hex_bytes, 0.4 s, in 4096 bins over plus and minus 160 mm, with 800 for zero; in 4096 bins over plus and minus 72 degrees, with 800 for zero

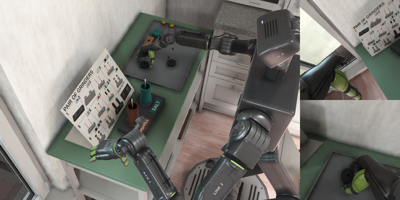R -32 1274 1263, -20 93 -32, -84 0 54, 41, tips 15 9 125, 15 87 126, 6 43 74, -10 40 66, -22 39 60. L -142 1060 571, 0 100 0, 93 0 -36, 96, tips 15 12 123, 21 -106 124, 4 -106 125, -13 -107 122, -28 -104 102. Base. Camera 2085, 0 78 62, 100 0 0

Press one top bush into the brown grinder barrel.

7F77FF81B800800800A8180083E8008017D4800800800800800800800800800800800800800800800800000800800800800800800800800800800800800800800800800800800
